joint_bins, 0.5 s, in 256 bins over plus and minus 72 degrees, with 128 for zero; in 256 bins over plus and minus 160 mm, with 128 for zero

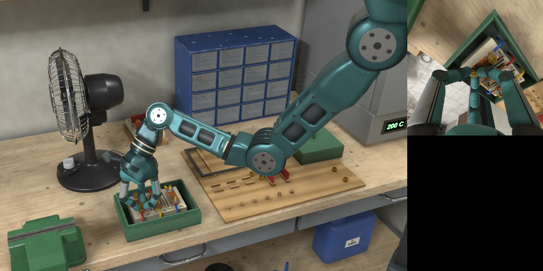R joints -16 25 82 33 -84 127, 515 189 73, -1 0 -100, -30 -95 1, 11, tips 0 -16 151, 11 6 151, -10 6 152. Torso joints 824. Base. Camera -112 836 833, 48 -70 -53, -82 -57 2

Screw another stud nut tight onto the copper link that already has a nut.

131 136 115 144 108 89 39 128 121 131 140 134 134 116 135 134 128 128 128 128
